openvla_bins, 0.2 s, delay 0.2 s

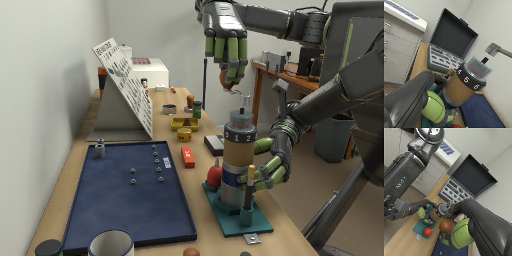R 72 -104 589, -4 94 35, 20 35 -91, 27, tips 15 26 124, 24 67 125, 6 68 125, -10 43 56, -22 42 51. L 87 85 566, -90 42 -13, -29 -34 89, 47, tips 15 -16 124, 23 -78 125, 6 -79 125, -10 -43 56, -22 -42 50. Base. Camera 350, 3 -94 -35

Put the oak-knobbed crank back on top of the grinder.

128 130 129 128 132 129 33 128 128 128 128 128 128 128 128 128 128 128 128 128 128 128 128 128 128 128 128 128 87 128 128 128 128 128 128 128 128 128 128 128 128 128 128 128 128 128 128
